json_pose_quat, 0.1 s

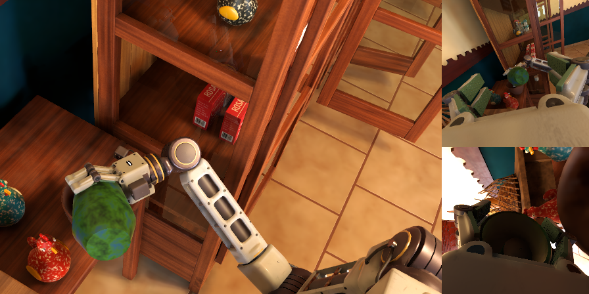R 644 -134 181, 47 88 -9, -38 11 -92, 95. L 480 140 379, 22 -97 -7, -97 -22 -6, 112. Camera 290 296 1178, 15 -58 -80, -87 -46 17
{"right": {"position": [0.644, -0.134, 0.181], "rotation": [0.675, -0.665, 0.318, -0.034], "gripper": 0.095}, "left": {"position": [0.480, 0.140, 0.379], "rotation": [0.410, 0.559, -0.472, 0.545], "gripper": 0.112}}

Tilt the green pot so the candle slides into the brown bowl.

{"right": {"position": [0.645, -0.134, 0.183], "rotation": [0.679, -0.655, 0.331, -0.023], "gripper": 0.070}, "left": {"rotation": [0.409, 0.559, -0.472, 0.545]}}
